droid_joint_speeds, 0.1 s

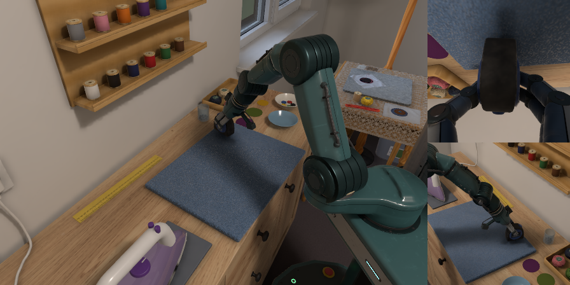R joints 14 63 27 108 17 13 -123, 307 -465 80, 18 -51 -84, 87 48 -10, 26, tips 0 -20 121, 10 21 123, -10 20 123. Torso joints 593. Camera 551 357 649, -19 -77 -61, -97 24 0

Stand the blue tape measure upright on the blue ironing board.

[-0.03, 0.10, 0.13, 0.13, 0.64, -0.22, -0.70, 0.89, 0.000, 0.000, 0.000, 0.000, 0.000, 0.000, 0.000, 0.000, 0.000, 0.000]
